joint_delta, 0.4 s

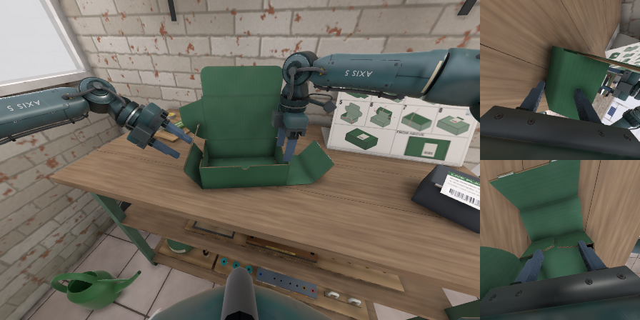R joints 115 28 -108 84 -67 87 -41, 504 -130 86, -1 0 -100, -100 -5 1, 68. L joints 107 56 -103 92 -41 63 -152, 496 167 100, 4 -73 -68, 2 -68 73, 58. Torso joints 260. Base. Head 0 38. Camera 113 1 351, 79 0 -61, 0 -100 0

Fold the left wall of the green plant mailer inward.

R489502491506488485505500 L482440492514513417521500 B500500500
